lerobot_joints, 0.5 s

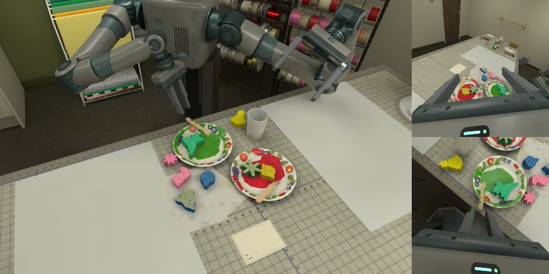R joints 79 2 -70 122 -105 95 39, 400 166 994, 9 38 -92, 97 -24 0, 31. L joints -7 67 70 119 -76 89 22, 427 539 1230, 83 -38 -42, -22 -90 38, 128. Torso joints 658. Camera 1156 544 1710, -65 -24 -72, -36 93 1
{"right_j1.pos": 78.9, "right_j2.pos": 1.7, "right_j3.pos": -69.6, "right_j4.pos": 122.3, "right_j5.pos": -104.5, "right_j6.pos": 95.3, "right_j7.pos": 38.7, "right_grip.pos": 24, "left_j1.pos": -6.9, "left_j2.pos": 67.1, "left_j3.pos": 69.6, "left_j4.pos": 119.3, "left_j5.pos": -75.7, "left_j6.pos": 88.8, "left_j7.pos": 21.5, "left_grip.pos": 100, "t1.pos": 658.4}

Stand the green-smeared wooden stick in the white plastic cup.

{"right_j1.pos": 75.3, "right_j2.pos": 0.9, "right_j3.pos": -74.0, "right_j4.pos": 120.7, "right_j5.pos": -110.3, "right_j6.pos": 93.0, "right_j7.pos": 38.1, "right_grip.pos": 24, "left_j1.pos": -6.9, "left_j2.pos": 67.1, "left_j3.pos": 69.6, "left_j4.pos": 119.3, "left_j5.pos": -75.6, "left_j6.pos": 88.8, "left_j7.pos": 21.6, "left_grip.pos": 100, "t1.pos": 658.4}
